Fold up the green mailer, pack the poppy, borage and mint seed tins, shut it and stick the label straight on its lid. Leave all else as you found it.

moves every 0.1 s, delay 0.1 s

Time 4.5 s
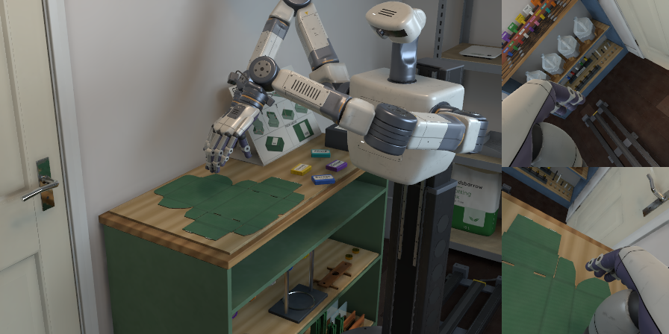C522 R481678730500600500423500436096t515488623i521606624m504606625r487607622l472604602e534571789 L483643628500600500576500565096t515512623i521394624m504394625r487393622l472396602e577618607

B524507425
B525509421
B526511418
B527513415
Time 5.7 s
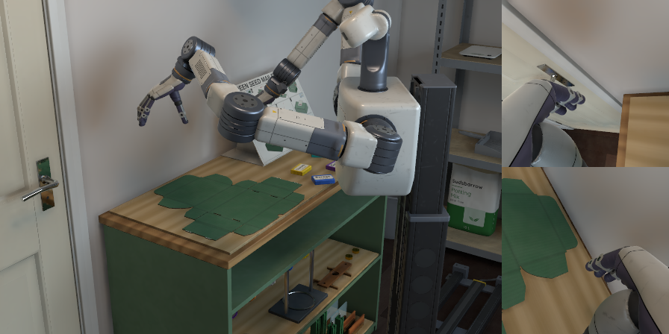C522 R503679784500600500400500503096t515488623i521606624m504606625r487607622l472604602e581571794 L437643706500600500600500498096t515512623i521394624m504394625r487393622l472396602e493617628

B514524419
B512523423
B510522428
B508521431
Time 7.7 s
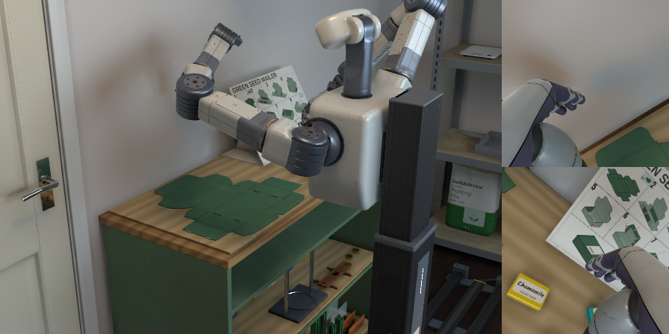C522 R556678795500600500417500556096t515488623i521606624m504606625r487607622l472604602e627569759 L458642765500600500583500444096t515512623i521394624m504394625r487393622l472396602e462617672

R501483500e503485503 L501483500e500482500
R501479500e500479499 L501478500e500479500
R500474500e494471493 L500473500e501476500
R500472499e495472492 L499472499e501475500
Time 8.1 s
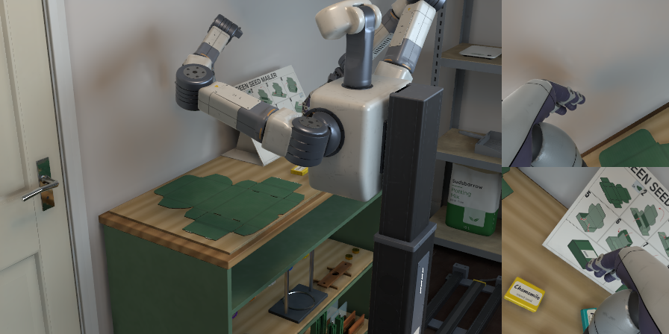C522 R556669795500600500417500556096t515488623i521606624m504606625r487607622l472604602e627561758 L458634765500600500583500444096t515512623i521394624m504394625r487393622l472396602e462608672

R499475499e498475496 L500476499e500477500
R500477500e500478500 L500478500e500478500
R501479501e500479501 L501479501e500478500
R501478501e501478500 L500478501e500478500
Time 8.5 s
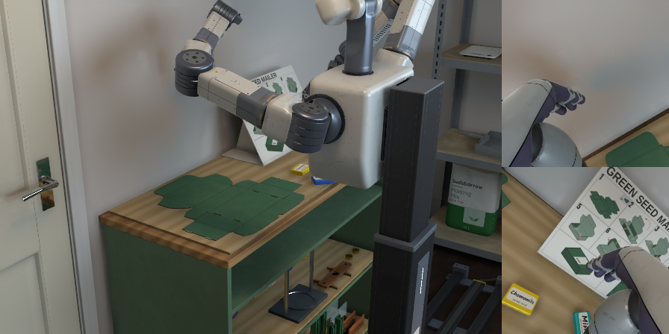C522 R556659795500600500417500556096t515488623i521606624m504606625r487607622l472604602e626551757 L458624765500600500583500444096t515512623i521394624m504394625r487393622l472396602e462599672

R500477500e501478500 L500477500e500477500
R499478499e500478501 L500478499e500478500
R499478499e501479501 L500478499e500478500
R500479500e500478501 L500479500e500478500
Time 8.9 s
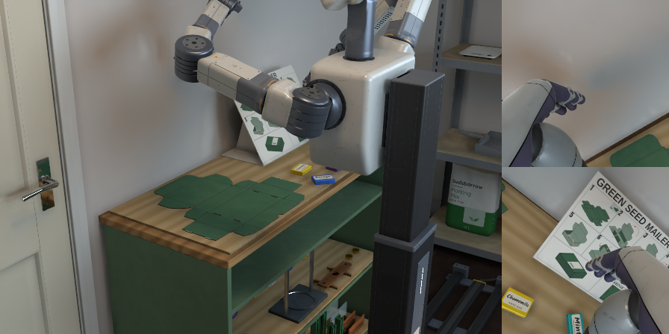C522 R556651795500600500417500556096t515488623i521606624m504606625r487607622l472604602e626544757 L458616765500600500583500444096t515512623i521394624m504394625r487393622l472396602e462592672

R500478501e500478500 L500479501e500478500
R501478501e500478500 L500478501e500478500
R500477500e501478500 L500477500e500478500
R500478499e500478501 L500478499e500478500
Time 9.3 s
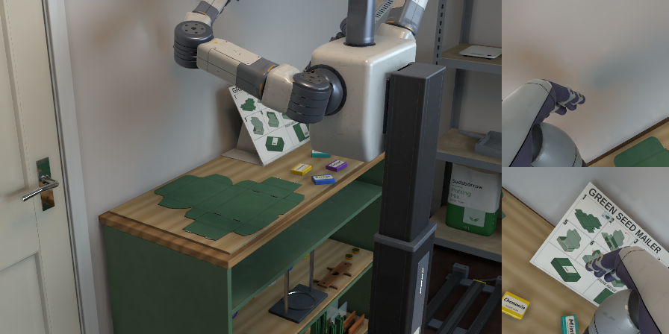C522 R556641795500600500417500556096t515488623i521606624m504606625r487607622l472604602e626533757 L458606765500600500583500444096t515512623i521394624m504394625r487393622l472396602e462581672

R500478499e500478501 L500478499e500478500
R500478500e499477501 L500478500e500477500
R500477501e501478500 L500477500e500477500
R500478500e500478500 L500478500e500477500
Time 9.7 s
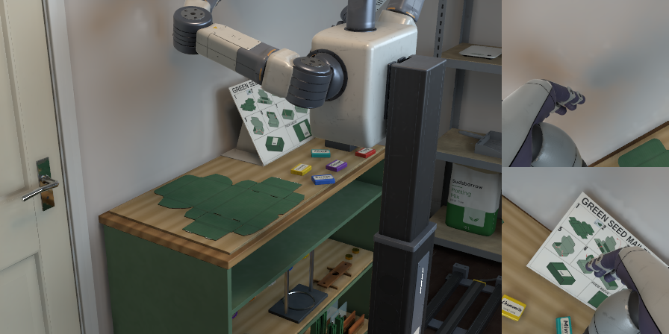C522 R556633795500600500417500556096t515488623i521606624m504606625r487607622l472604602e626526757 L458598765500600500583500444096t515512623i521394624m504394625r487393622l472396602e462574672

R500479500e500479501 L500479500e500479500
R500482500e504483506 L500482500e499480500
R500487500e508490509 L500488500e499485500
R500493500e506495506 L500493501e499491500
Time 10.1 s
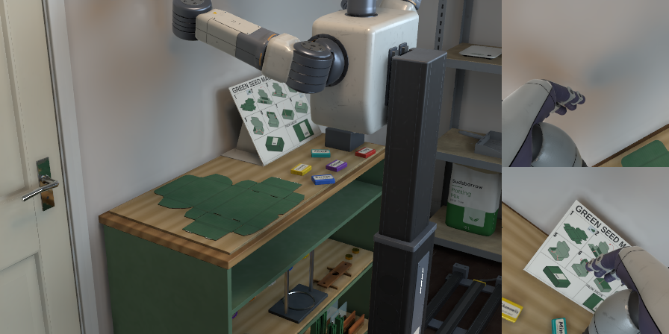C522 R556625795500600500417500556096t515488623i521606624m504606625r487607622l472604602e628517759 L458590765500600500583500444096t515512623i521394624m504394625r487393622l472396602e462564672

Re501498502 L500498501
hold
hold
hold
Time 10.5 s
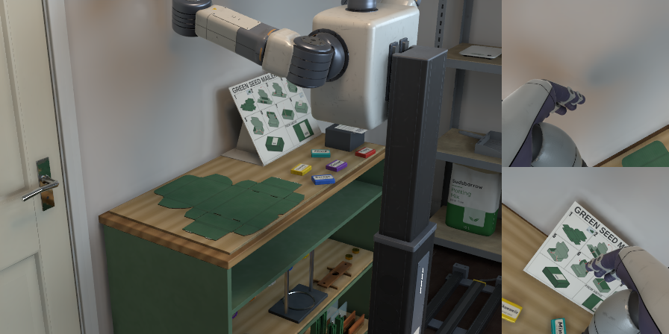C522 R556624795500600500417500556096t515488623i521606624m504606625r487607622l472604602e628517760 L458589765500600500583500444096t515512623i521394624m504394625r487393622l472396602e462563672

hold
hold
Li499500500m500507500r500502500
Li497500500m500533494r500520501l501508504
Li495500500m501556473r501552487l503537506
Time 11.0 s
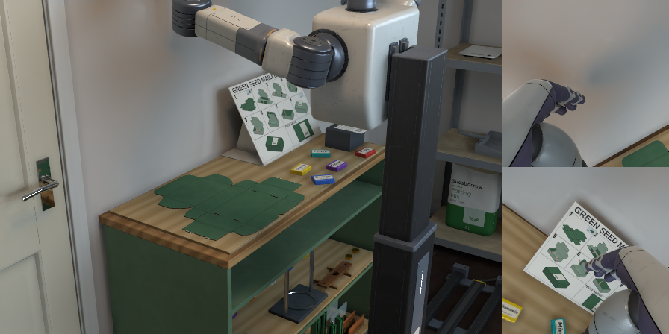C522 R556624795500600500417500556096t515488623i521606624m504606625r487607622l472604602e628516760 L458589765500600500583500444096t515512623i521394624m504398625r487395622l472396602e462563672

Li495500500m502551457r502563458l507561486
Lm501529460r502543447l506554461
Lr502515460l505528455
Lm501503491r501501486l501505473
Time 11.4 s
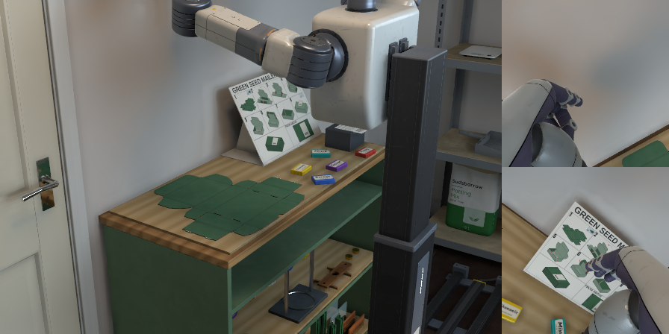C522 R556624795500600500417500556096t515488623i521606624m504606625r487607622l472604602e628516759 L458589765500600500583500444072t515512623i516395624m505455586r489459585l478456591e462563672

Lm501500494r500500498
Lr500500498l501500498
Lr500500498l500500498
R500500500i501500500m501500500r500484501l500495502 Lr500500498
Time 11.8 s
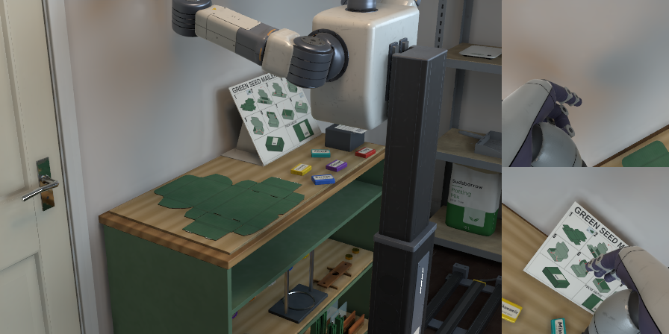C522 R556624795500600500417500556096t515488623i521606624m504606625r487607622l472604602e628516759 L458589765500600500583500444072t515512623i515395624m506456574r490460569l479461563e462563672

Ri502500500r500456492l502471507 Lr500500498l500500498
Rm502500500r502438465l506442491 Ll500500498
Ri502500500r503452448l507441463
Rr503478457l505466455
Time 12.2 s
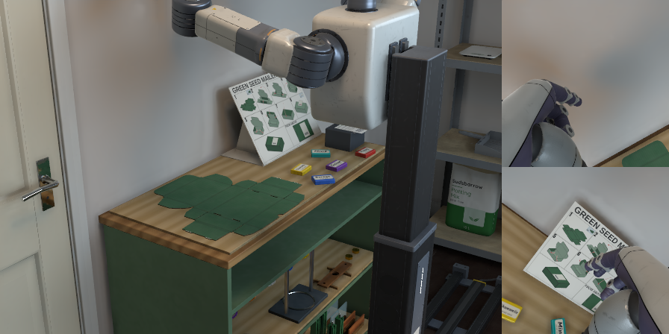C522 R556624795500600500417500556096t515488623i523605624m505606625r488550602l475558604e628516760 L458589765500600500583500444072t515512623i515395624m507456574r490460566l479461561e462563672

Rr501496479l501492467 Ll500500499
Rl500500489
Rr500500496l500500495
hold
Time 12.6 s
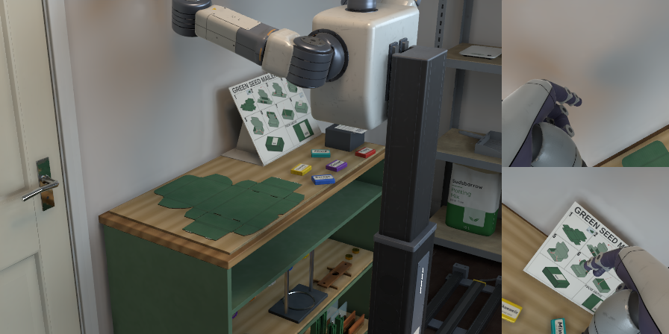C522 R556624795500600500417500556096t515488623i524605624m506606625r490540569l479538563e628516760 L458589765500600500583500444072t515512623i515395624m507456574r490460566l478461560e462563672

R500501501r500500498l500501497
R500502502r500500499
R500504503500499500500
R500506504
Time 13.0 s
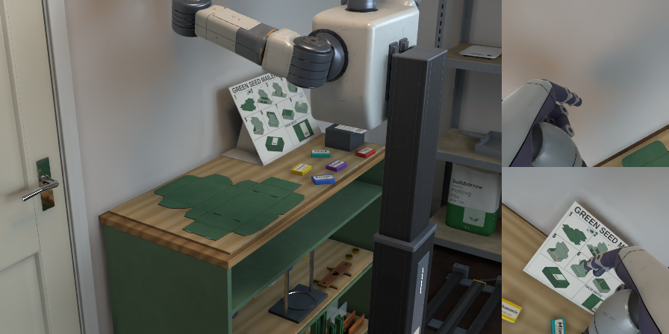C522 R556625795500600500417500556096t515488623i524605624m506606625r490540567l478539560e628517760 L458589765500600500583500444072t515512623i515395624m507456574r490460566l478461560e462563672

R500509506500498501500e513517514
R500511507501498501500
R500514508501498501500
R500516507500497500500e514526520
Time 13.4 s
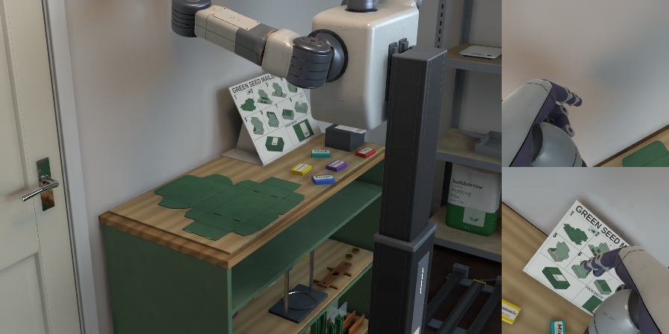C522 R556629797499600500416499554096t515488623i524605624m506606625r490540566l478539559e634525767 L458589765500600500583500444072t515512623i515395624m507456574r490460566l478461560e462563672

R498519506500497500500e514530522
R497522506500496500500e515535523
R495525505500496500500e514540525
R494528503500495499500e513544525
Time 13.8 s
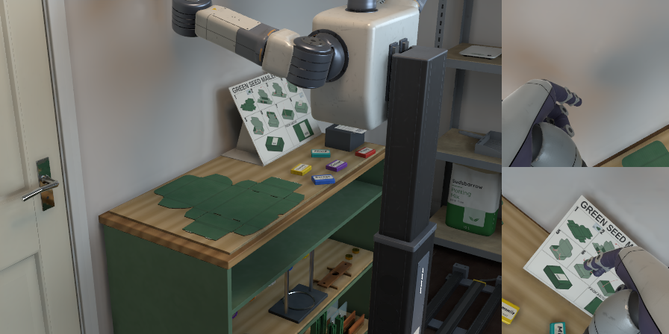C522 R555637800499600500413499550096t515488623i524605624m506606625r490540566l478539559e640539777 L458589765500600500583500444072t515512623i515395624m507456574r490460566l478461560e462563672

R492531501500494499500e510548525
R490534498499493499500e507553524
R487535495499492498500e504556523
R484537490499491498500e500558521
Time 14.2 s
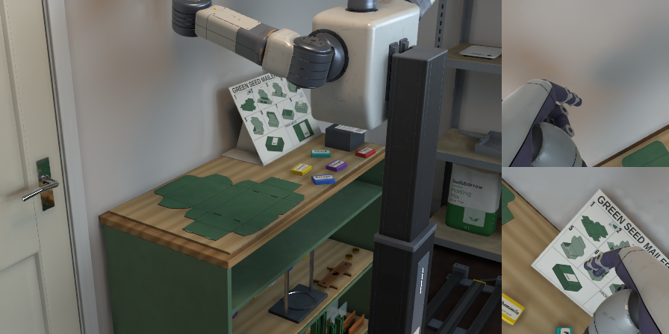C522 R552650800500600499409501542096t515488623i524605624m506606625r490540566l478539559e643559786 L458589765500600500583500444072t515512623i515395624m507456574r490460566l478461560e462563672

R481538486499490498500e495561519
R479538482498490498500e492562516
R476538478498488497500
R473538473498487497500
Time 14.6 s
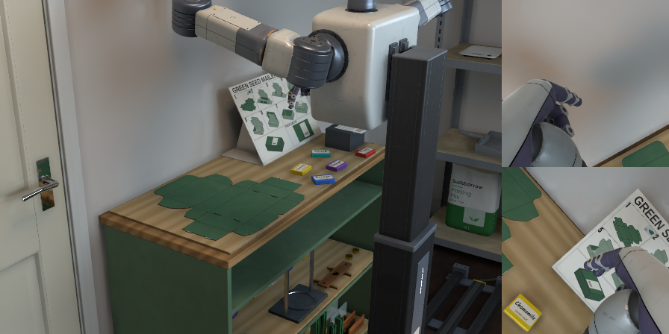C522 R545663795503600497405504531096t515488623i524605624m506606625r490540566l478539559e641578792 L458589765500600500583500444072t515512623i515395624m507456574r490460566l478461560e462563672

R472535469499486498500
R469533465499485498500
R468529463499484498500
R467526458499483499500
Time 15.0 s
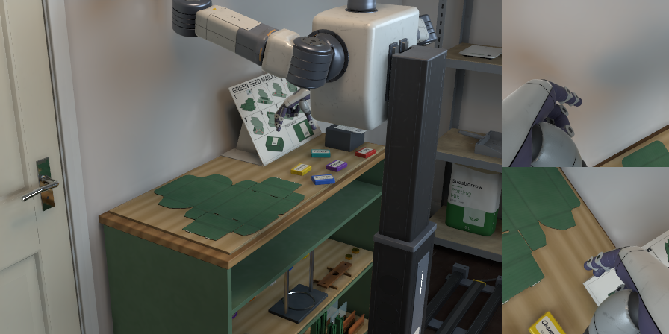C522 R532679781508600496401509509096t515488623i524605624m506606625r490540566l478539559e629608795 L458589765500600500583500444072t515512623i515395624m507456574r490460566l478461560e462563672

R467522457499483499500
R468519455500483500500
R469515455500483500500e463542489
R471512455500483500500e464538486
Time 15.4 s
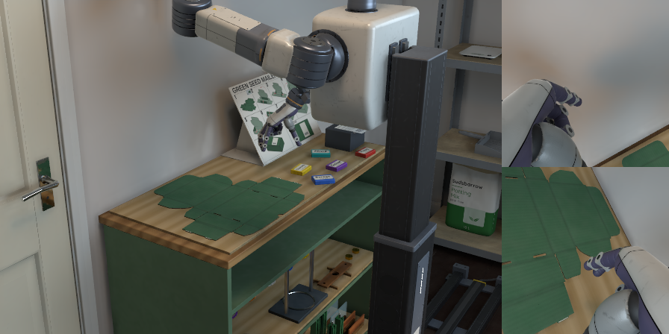C522 R521687766510599497401510488096t515488623i524605624m506606625r490540566l478539559e618623794 L458589765500600500583500444072t515512623i515395624m507456574r490460566l478461560e462563672

R473507457501483500500e464533486
R475505458501484501500e465528486
R477503460501485501500e467524486
R480501464501487501500e470520485
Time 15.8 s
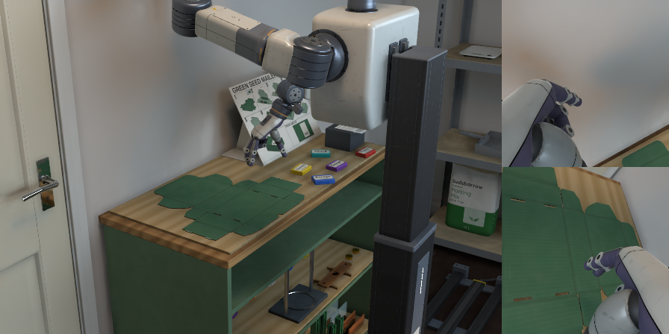C522 R509691746510599501408510463096t515488623i524605624m506606625r490540566l478539559e600639786 L458589765500600500583500444072t515512623i515395624m507456574r490460566l478461560e462563672

R483500467501488501500e474516486
R486499471501489502500e478513487
R488498475501491502500e480511489
R490498481500493501500e484508491
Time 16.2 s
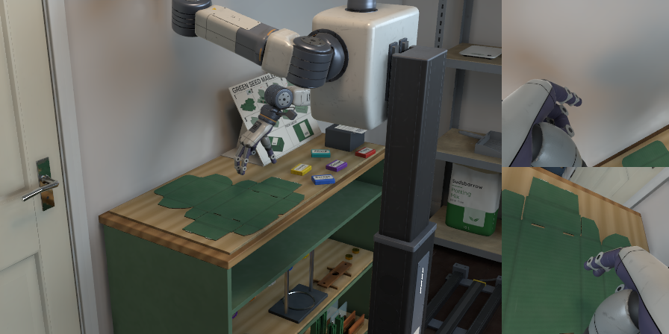C522 R503691734509600504414509449096t515488623i524605624m506606625r490540566l478539559e592643782 L458589765500600500583500444072t515512623i515395624m507456574r490460566l478461560e462563672

R493498486500494500500e488505493
R495498491e492503496
R498500495500498501500
hold
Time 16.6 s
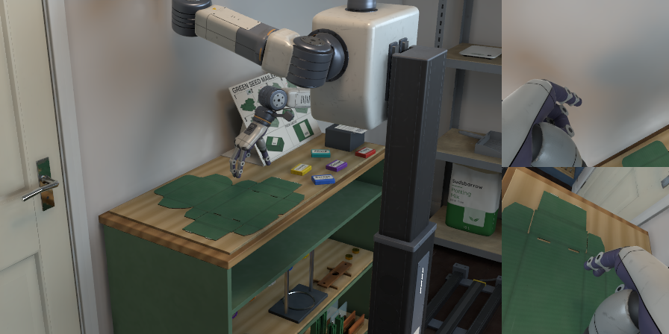C522 R499691728507600505419509442096t515488623i524605624m506606625r490540566l478539559e586646779 L458589765500600500583500444072t515512623i515395624m507456574r490460566l478461560e462563672

R501500500500500500500
hold
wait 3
L501501500
L503503502502500497500
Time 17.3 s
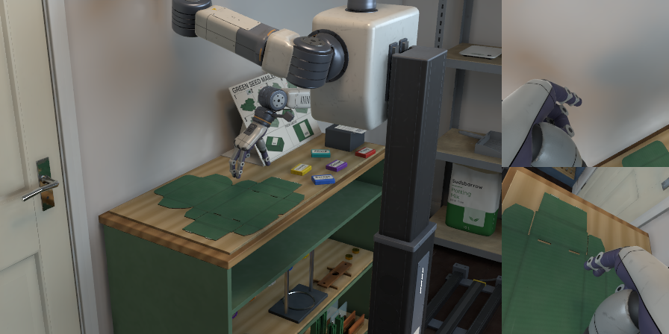C522 R499691728507600505419509442096t515488623i524605624m506606625r490540566l478539559e586646779 L458589765500600500583500444072t515512623i515395624m507456574r490460566l478461560e462563672

L507506505504500494500
L511510508506501490500e496507497
L517513510508501486500e495509496
L522514511511500482500e493512494
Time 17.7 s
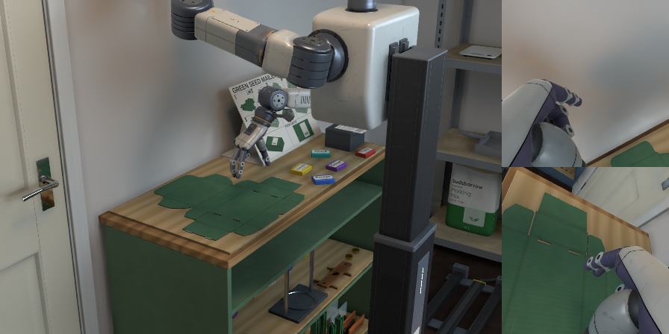C522 R499691728507600505419509442096t515488623i524605624m506606625r490540566l478539559e586646779 L461591767507600505582496444072t515512623i515395624m507456574r490460566l478461560e461566672

L528515513513499477500e492517493
L532513513514498473500e491521491
L536510513515497468500e491523491
L538505512515496463500e491525489
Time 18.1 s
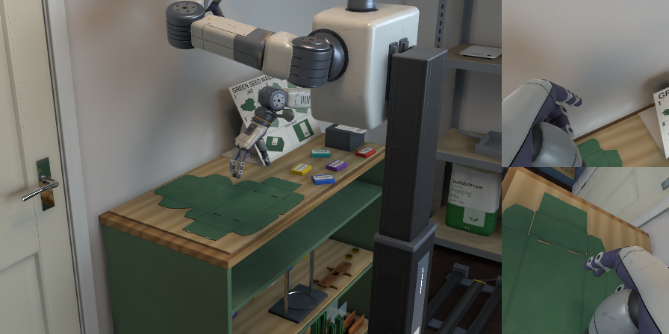C522 R499691728507600505419509442096t515488623i524605624m506606625r490540566l478539559e586646779 L475597773541588524579479443072t515512623i515395624m507456574r490460566l478461560e457574668

L539499510515494457500e491530488
L538491506514492452500e490532485
L534483503512489447500e492533484
L526476500510488443500e493534482
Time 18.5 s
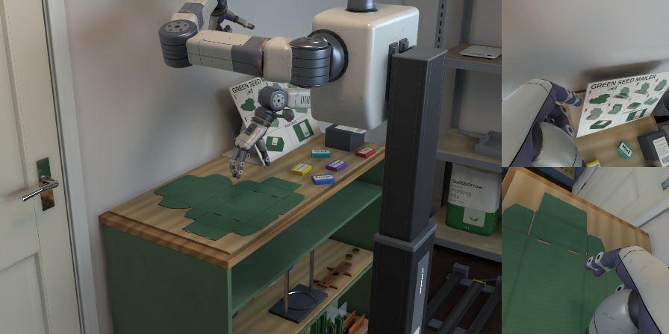C522 R499691728507600505419509442096t515488623i524605624m506606625r490540566l478539559e586646779 L492594778579544544562447442072t515512623i515395624m507456574r490460566l478461560e454586663

L516471497508487438500e494537479
L502470493506486434500e495539475
L487468490503486430500e497537474
L473474486501487429500e500539473
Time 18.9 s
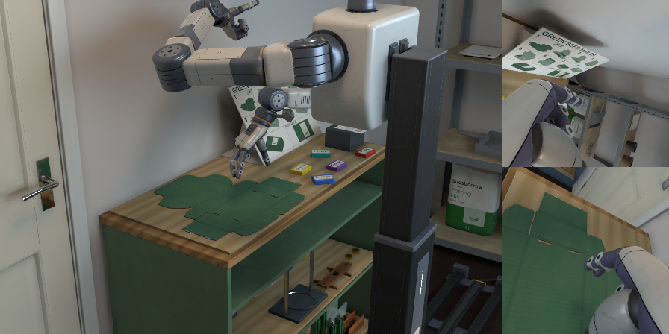C522 R499691728507600505419509442096t515488623i524605624m506606625r490540566l478539559e586646779 L497581778577477559520421442072t515512623i515395624m507456574r490460566l478461560e452596656

L459483483499487427500e502539472
R500500500 L449495481497488426500
L442509478496488425500
L439525475496488425500
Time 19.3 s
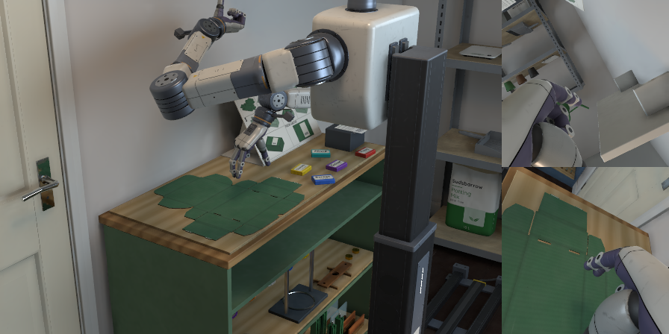C522 R499691728507600505419509442096t515488623i524605624m506606625r490540566l478539559e586646779 L480572772511428569452436440072t515512623i515395624m507456574r490460566l478461560e452611645

L439541471496487425500
L444555468496486427500e512532468
L453567464496485429500e512526467
L464577460496483430500e514524468
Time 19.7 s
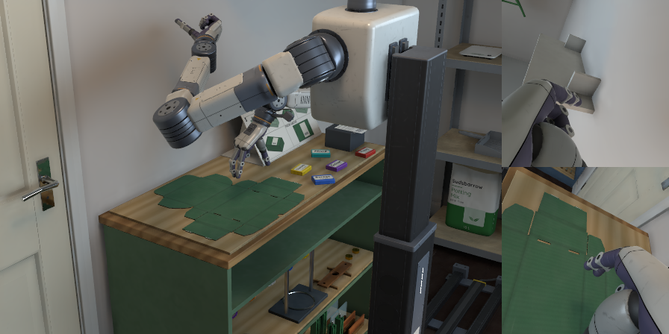C522 R499691728507600505419509442096t515488623i524605624m506606625r490540566l478539559e586646779 L450591758430472565430509429072t515512623i515395624m507456574r490460566l478461560e457626629

L476582456495481434500e515522468
L488582453494480438500e515519470
L500581450493479442500e514516470
L510576449493478447500e514513472
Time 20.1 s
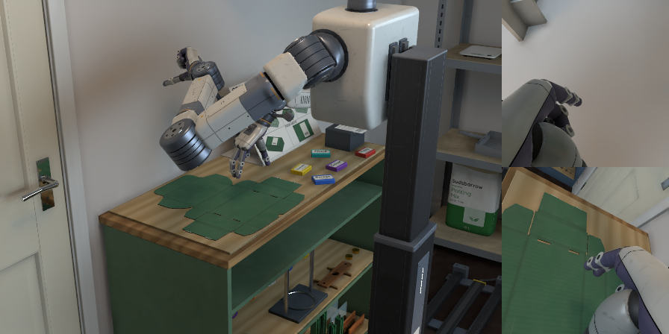C522 R499691728507600505419509442096t515488623i524605624m506606625r490540566l478539559e586646779 L441627739424548544480548414072t515512623i515395624m507456574r490460566l478461560e463634616

L518570448491478452500e514510474
L525562449490478458500e513507476
L529553450489479463500e511505478
L530545452488480468500e510504480
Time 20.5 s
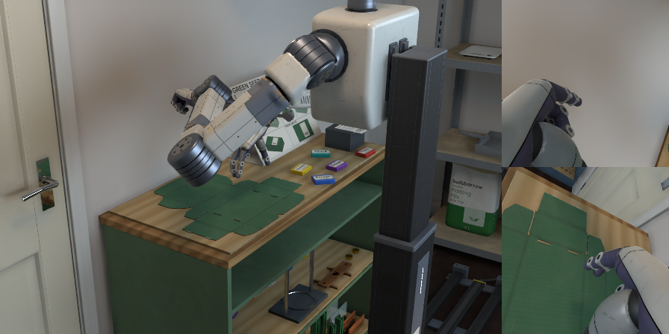C522 R499690728507600505419509442096t515488623i524605624m506606625r490540566l478539559e586646779 L451656717461590518535533412072t515512623i515395624m507456574r490460566l478461560e469637605

L529536455488482472500e509504483
L528529459489484477500e508502485
L526522464490486481500
L522516470491489485500
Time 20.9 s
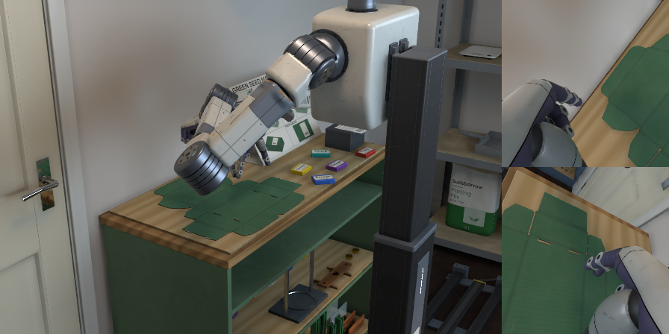C522 R499691728507600505419509442096t515488623i524605624m506606625r490540566l478539559e586646779 L463670701492600500561505421072t515512623i515395624m507456574r490460566l478461560e472638600

L517512477492491488500
L513508483494494492500
L508505490496496495500
L504502495
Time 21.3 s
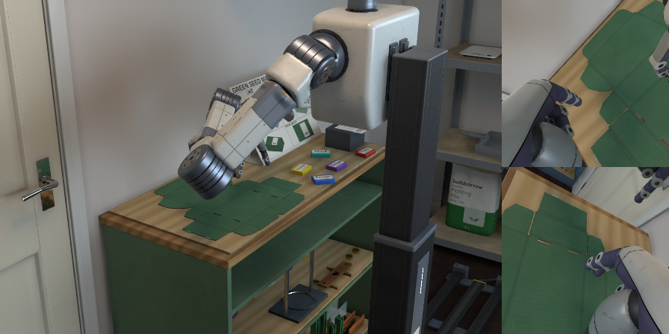C522 R499691728507600505419509442096t515488623i524605624m506606625r490540566l478539559e586646779 L471675690510599490570485430072t515512623i515395624m507456574r490460566l478461560e474639596

hold
hold
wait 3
L499500501
hold
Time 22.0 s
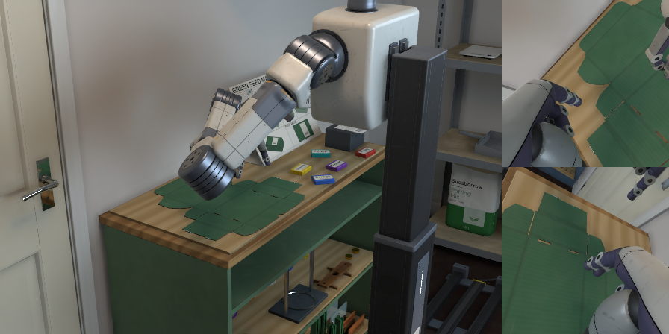C522 R499691728507600505419509442096t515488623i524605624m506606625r490540566l478539559e586646779 L473675689512599488570483431072t515512623i515395624m507456574r490460566l478461560e474639596

hold
hold
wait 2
R500505499500497499500t500505501i500492501m500495500 L485510514500499500500t500489501i500516500
R499510498500495499500 L471520527500498501500i500517498
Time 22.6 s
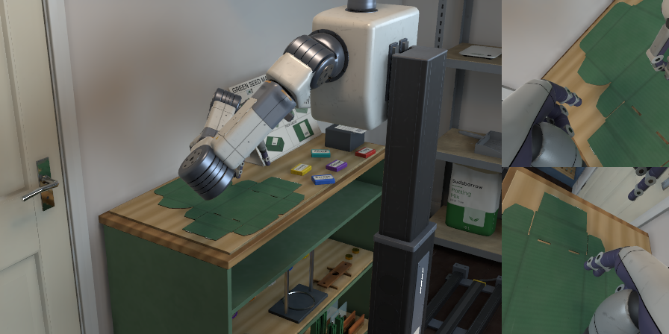C522 R499691728507600505419509442096t515488623i524605624m506606625r490540566l478539559e586646779 L472676689512599488570483431071t515512623i515395624m507456574r490460566l478461560e474640597

R499513498500494499500m500495500 L463526536500498501500t500487501i500515495
R499513498499494499500t500505500m500495500 L462526536501498501500t500490497i501514483
R500513497499493498500t500505501i500498500m500498500 L463526536501498501500t500489491i501512486e495506533
R499513497500493498500t500512502i500494501m500495500r500501498l500500498 L463525535501498501500t501487483i501508490
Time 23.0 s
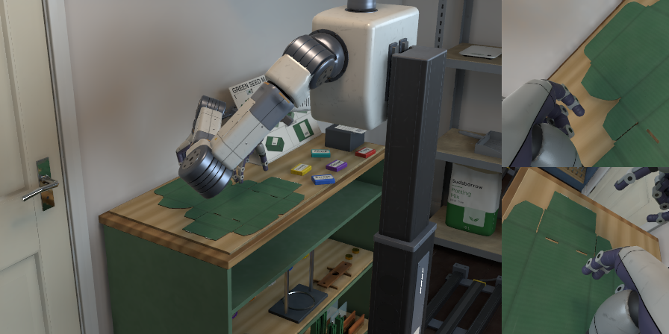C522 R499695727508600505424510436090t515494624i524597625m506600625r490540566l478539559e585646779 L459685701512599488572483433046t515498624i515416618m507456574r490460566l478461560e473643607

R499513497500494499500t500501500i500501500m500498500r500501500l501500500 L463524536501497501500t500491485
R499515498500495499500i500502500 L463525536502497501500t500495495i500501499
R500517499t500495499r500500501l500500501 L463526536t499494500i501508498m500500498r500499498l501499498
R500518499 L463527535501498502500t500499499i500501499m499500500r500499500l501500500
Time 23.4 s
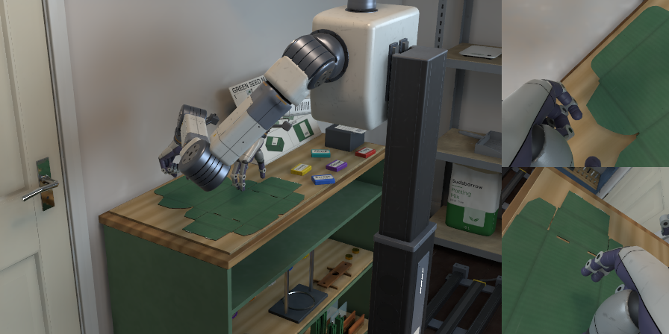C522 R499701726510599506430511429084t515498625i524597626m506597625r490541566l479539559e582647777 L443696717512599490575484436029t516484609i516425608m507456574r490460566l478461560e472645626

R501519499 L470528529501498502500t501494497i501505498m500500499r500500499l500500499
R500519499 L478531522t501501497i500496501m500500501r500500501l500500501
R500519500 L488533511501499501500t500501500i500500501
R500519500 L495532504t500501499i499496501
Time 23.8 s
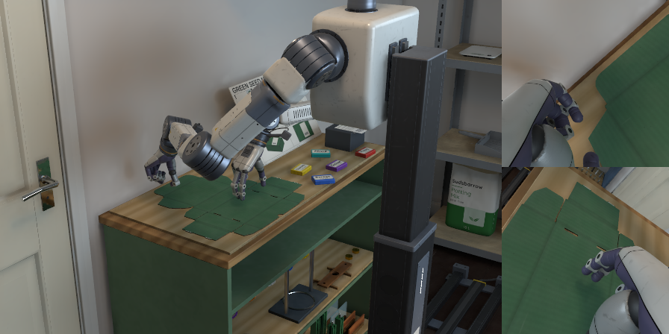C522 R499708725510599506431511429086t515496624i524597626m506597625r490540566l478539559e583649775 L432707727511599491576485437023t516480607i517429606m506456573r490460565l479461559e472645638

R500517500 L499522500
R500514500 L500509500
R500512500
R502514501500500499500m500502501
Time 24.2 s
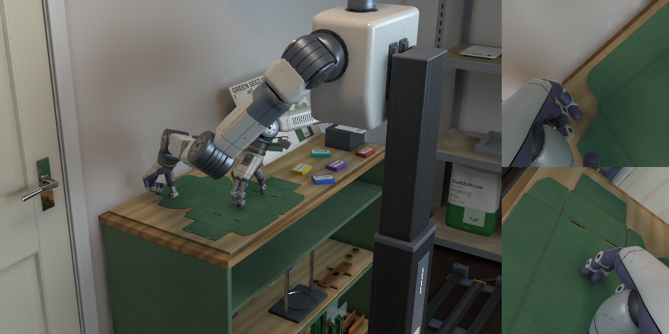C522 R498714725509599505430510429085t515496624i524597626m506595624r490540566l478539559e583650773 L431715728511599491577486437026t516481606i516425607m506456574r490459566l479461560e475646641

Rm500504502
R502513502m500505502
Rm500506502
Ri500502499m500507502
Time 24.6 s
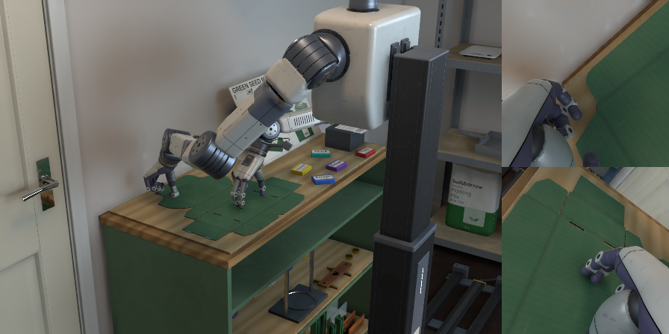C522 R498715725507600503430507429083t515496624i524596626m507593624r490540566l478539559e584651773 L431715728511599491577486437026t516481606i516425607m506456574r490459566l479461560e475646641

Rm499508502
Ri499503499m499509502
Ri499501500m499510502
Rm499511502 L497502502
